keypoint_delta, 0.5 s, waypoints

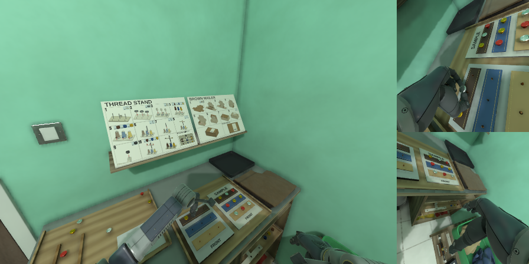R 328 529 254, 4 100 5, 21 -6 98, 96, tips 15 -12 123, 21 106 124, 4 106 125, -13 107 122, -28 104 102. L -18 595 490, 0 100 0, -19 0 -98, 6, tips 18 -32 106, 18 -62 108, 7 -44 65, -10 -42 58, -21 -41 52. Base. Camera 636, 0 34 94, 100 0 0

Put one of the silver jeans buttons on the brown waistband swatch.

R500500500 L499500500500500504498500496t500499499i501504498m500500500r500500500l500500500 B500500500
